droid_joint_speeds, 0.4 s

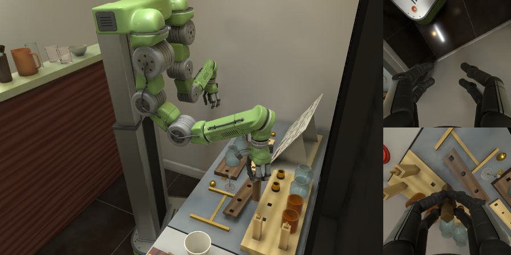R joints 11 -15 51 79 116 152 -13, 452 -270 161, 1 0 -100, -47 88 -1, 0, tips 19 -6 145, 18 7 146, -18 8 146, -18 -8 146. L joints 75 -11 22 94 131 133 9, 169 528 64, 0 0 -100, -68 74 0, 51, tips 19 34 146, 18 -34 146, -18 -34 146, -18 33 146. Torso joints 742. Base. Camera 410 -1109 878, -20 84 -51, 98 19 -6

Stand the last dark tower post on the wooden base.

[-0.55, -0.76, 0.61, 0.10, 0.09, -0.10, 0.64, 1.00, 0.000, 0.000, 0.000, 0.000, 0.000, 0.000, 0.000, 0.000, 0.000, 0.000, 0.000, 0.000, 0.00, 0.14, -0.27, 0.16, -0.03, 0.05, -0.03, 0.59, 0.000, 0.000, 0.000, 0.000, 0.000, 0.000, 0.000, 0.000, 0.000, 0.000, 0.000, 0.000, 0.004, 0.000, 0.000, 0.000]
